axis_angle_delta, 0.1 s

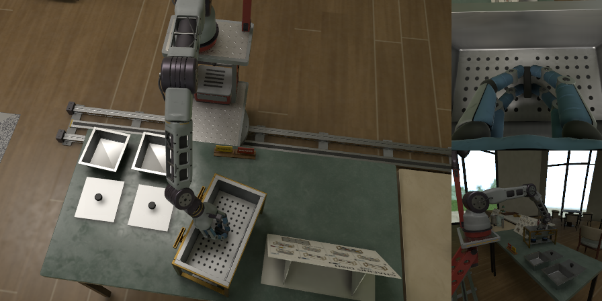R 850 204 155, 15 56 -82, 97 -26 1, 6, tips 19 -10 146, 18 12 146, -18 12 146, -18 -10 146. Base. Camera 1266 283 1607, -45 -7 -89, -14 99 0

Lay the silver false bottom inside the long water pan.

position: 0.0 0.0 0.0; rotation: -0.33 -0.77 -0.55 0.1; gripper: 0.0; thumb: 0.0 0.2 -0.1; index: 0.0 -0.5 -0.1; middle: 0.0 -0.5 -0.1; ring: 0.0 0.5 -0.2
base: 0.0 0.0 0.0
